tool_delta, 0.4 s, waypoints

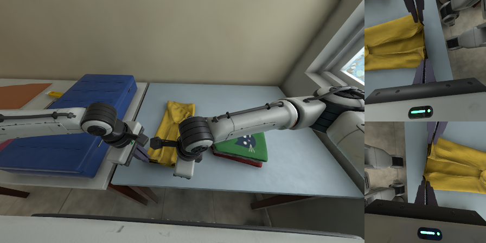R -7 464 174, -13 98 12, 18 -10 98, 4. L -144 465 200, 17 98 6, -19 9 -98, 4. Base. Head 3 50. Camera 1315, 0 76 64, 100 0 0

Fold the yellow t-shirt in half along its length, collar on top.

R504494459504498501496 L508506460496498499501 B500500500 E500499
